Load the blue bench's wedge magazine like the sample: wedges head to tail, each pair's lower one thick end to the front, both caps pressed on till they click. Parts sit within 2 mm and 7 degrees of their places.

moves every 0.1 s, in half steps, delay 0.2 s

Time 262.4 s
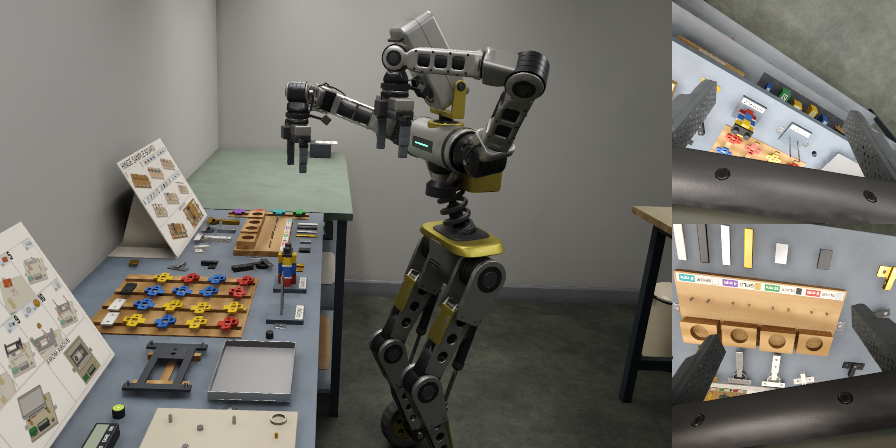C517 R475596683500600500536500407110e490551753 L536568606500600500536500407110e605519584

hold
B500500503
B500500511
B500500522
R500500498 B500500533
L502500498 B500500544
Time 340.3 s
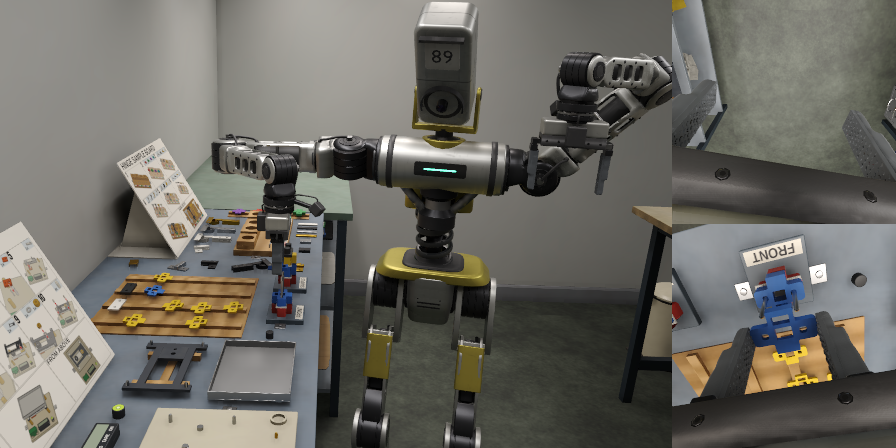C517 R475625556500600500502500400054e438575617 L611568524500600500598500479110e666519569

hold
R500500500
hold
R500506500
R500514500
R500518500
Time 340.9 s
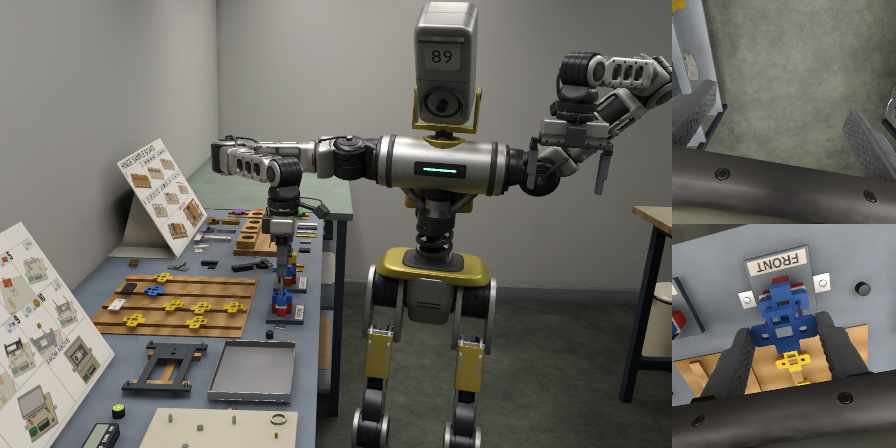C517 R477626556500600500502500400054e438576617 L611568524500600500598500479110e666519569

R500522500
R500534500
R500544500
R500544500
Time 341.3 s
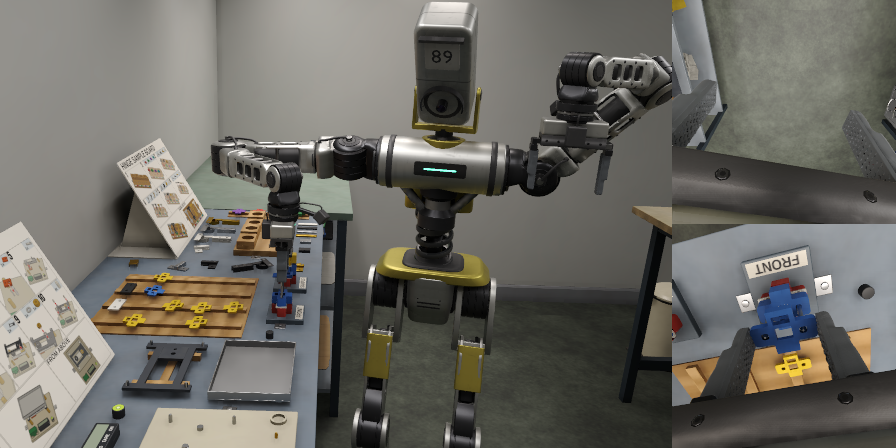C517 R477630556500600500502500400054e438576617 L611568524500600500598500479110e666519569

R500536500
R500520500
hold
hold
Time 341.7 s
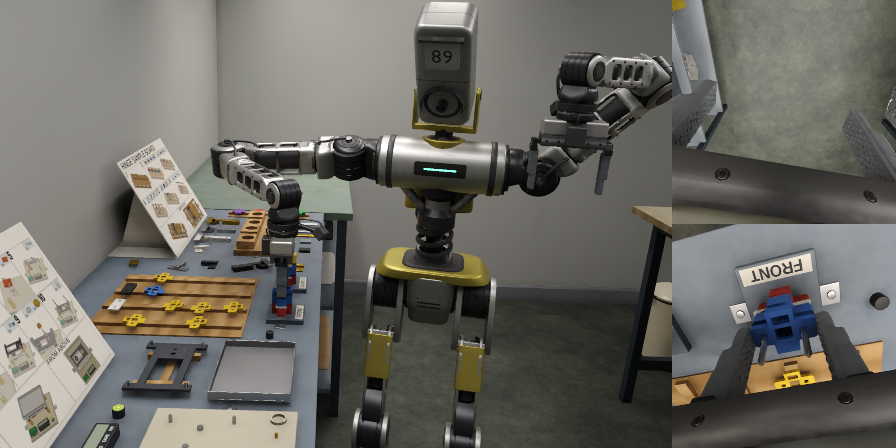C517 R477639556500600500502500400054e438578617 L611568524500600500598500479110e666519569

hold
R500500500500500500510
hold
hold
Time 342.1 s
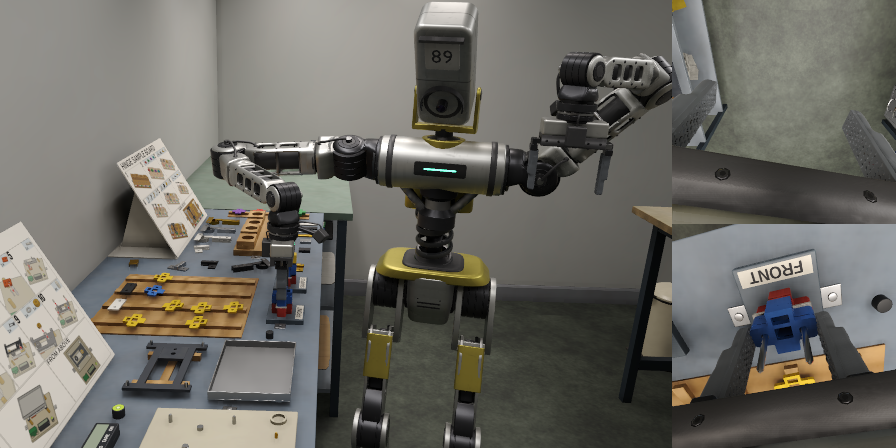C517 R477640556500600500502500400055e438578617 L611568524500600500598500479110e666519569

hold
R490496499
R476490499
R453486504
R428488509
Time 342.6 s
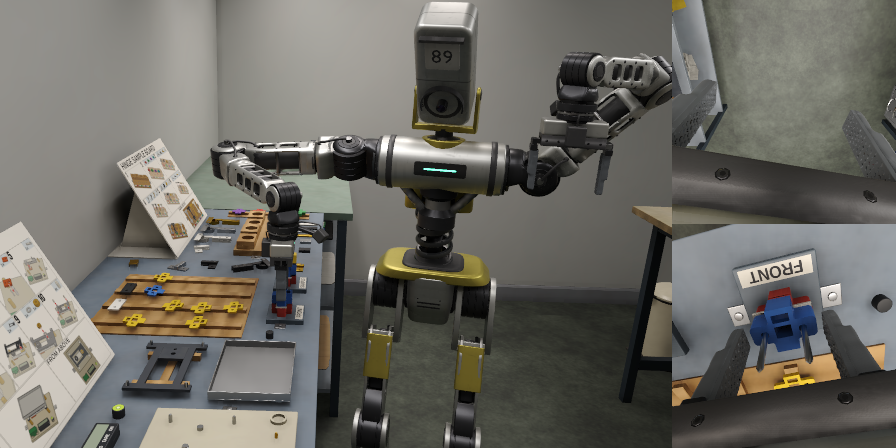C517 R476639556500600500502500400064e438578617 L611568524500600500598500479110e666519569

R413494515
R407500520500502500500
R404504524e508482549
R404504526e508488543
